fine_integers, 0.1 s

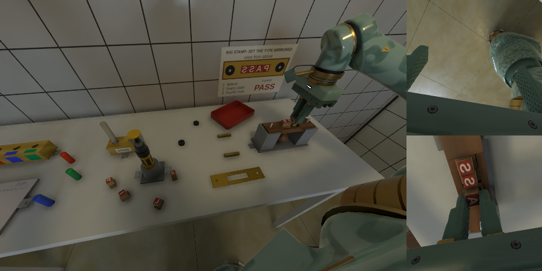R 372 -491 902, 1 1 -100, 93 -37 0, 15. L 341 455 1149, 0 0 -100, 0 -100 0, 110. Base. Head -31 45. Camera 230 -42 1177, 60 -37 -71, -52 -85 0
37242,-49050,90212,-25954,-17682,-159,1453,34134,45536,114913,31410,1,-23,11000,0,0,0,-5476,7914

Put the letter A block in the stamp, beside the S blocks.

37368,-48919,89557,-25989,-17575,-269,0,34151,45527,114909,31410,1,-17,11000,2,0,1,-5469,7914
